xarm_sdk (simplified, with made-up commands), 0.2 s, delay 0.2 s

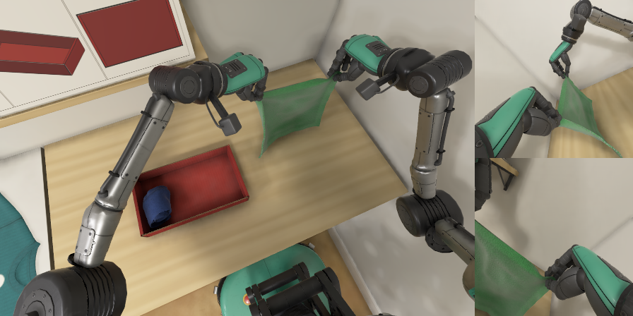R 582 -272 257, 35 -1 -94, 94 1 35, 0, tips 16 33 124, 25 47 125, 4 49 126, -13 47 122, -27 49 109. L 581 -62 267, 10 -35 -93, -27 89 -36, 0, tips 13 -41 124, 22 -46 124, 5 -49 127, -12 -47 122, -28 -49 109. Base. Camera 300 103 676, 35 -14 -93, -38 -93 0
right.set_servo_cartesian([581.5, -272.0, 256.6, 159.8, 0.5, 90.2])
right.set_gripper_position(0)
right.move_thumb(16.1, 33.1, 124.3)
right.move_index(25.0, 46.7, 124.6)
right.move_middle(4.5, 48.8, 126.5)
right.move_ring(-12.8, 47.1, 121.6)
right.move_little(-27.5, 49.3, 109.5)
left.set_servo_cartesian([581.4, -61.7, 266.9, -158.9, -0.4, -163.1])
left.set_gripper_position(0)
left.move_thumb(13.5, -41.1, 124.4)
left.move_index(21.5, -45.8, 124.0)
left.move_middle(5.1, -48.6, 126.7)
left.move_ring(-12.4, -46.9, 121.9)
left.move_little(-27.9, -48.8, 109.2)
base.move(0.0, 0.0, 0.0)

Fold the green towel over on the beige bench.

right.set_servo_cartesian([561.2, -272.2, 231.3, 162.4, 0.3, 89.7])
right.move_thumb(17.2, 57.2, 115.3)
right.move_index(19.6, 35.9, 119.3)
right.move_middle(4.3, 40.4, 121.6)
right.move_ring(-12.8, 47.0, 121.6)
right.move_little(-27.4, 49.3, 109.5)
left.set_servo_cartesian([561.3, -61.0, 240.7, -159.8, -0.4, -168.0])
left.set_gripper_position(1)
left.move_thumb(17.7, -65.0, 113.9)
left.move_index(19.5, -36.1, 120.1)
left.move_middle(5.1, -39.9, 122.1)
left.move_ring(-12.4, -47.6, 121.9)
left.move_little(-27.8, -49.6, 109.2)
base.move(0.0, 0.1, 0.0)
